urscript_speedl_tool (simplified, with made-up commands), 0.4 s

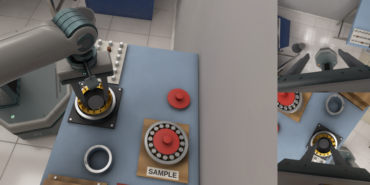R -113 556 305, 0 100 0, -97 0 -25, 61. L -183 367 820, 0 100 0, 23 0 -97, 128. Camera 620, 4 87 50, 100 -4 0

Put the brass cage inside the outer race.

right: speedl(in_tool([0.003, 0.000, 0.013, 0.00, 0.00, 0.00]), a=5)
right: rq_move(130)
left: speedl(in_tool([0.000, 0.000, 0.000, 0.00, 0.00, 0.00]), a=5)
left: rq_move(0)
